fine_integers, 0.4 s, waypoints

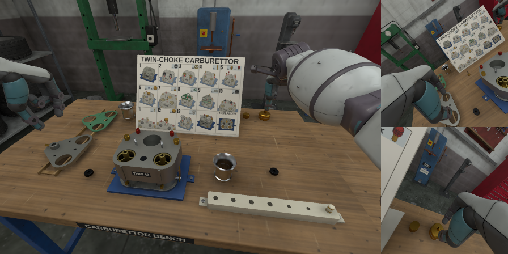R 1093 -357 920, 6 -2 -100, 97 -22 7, 9, tips 21 38 153, 24 78 155, 9 55 93. L 702 280 1044, 0 1 -100, -100 2 0, 23, tips 21 -28 154, 23 -88 155, 8 -54 93. Camera 385 -147 1284, 80 14 -59, 16 -99 -1
109337,-35728,92026,24139,19273,620,856,2129,3753,15281,2355,7818,15497,894,5480,9285,70209,27950,104423,-21900,22452,111,2268,2128,-2802,15350,2257,-8795,15516,832,-5424,9338

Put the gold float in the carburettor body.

110394,-36014,89866,24141,19268,626,856,2140,3748,15278,2348,7802,15485,895,5477,9292,70199,27937,104431,-21897,22455,109,2320,2142,-2773,15353,2245,-8814,15514,824,-5410,9333
